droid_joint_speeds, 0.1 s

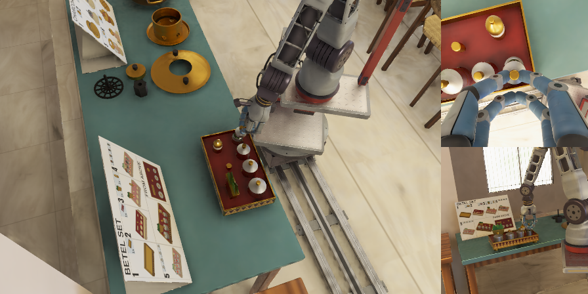R joints 34 10 141 -27 21 156, 585 -244 119, 7 -24 -97, -97 -25 0, 9, tips 19 -12 146, 18 12 146, -18 6 144, -18 -4 143. Torso joints 380. Base. Camera 1305 -248 1105, -53 -6 -84, -17 99 3

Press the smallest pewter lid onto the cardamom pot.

[0.01, 0.18, 0.02, -0.27, -0.17, 0.28, 1.00, 0.000, 0.000, 0.000, 0.000, 0.000, 0.000, 0.000, 0.000, 0.000, 0.000, 0.000, 0.000, 0.000, 0.000, 0.000, 0.00]
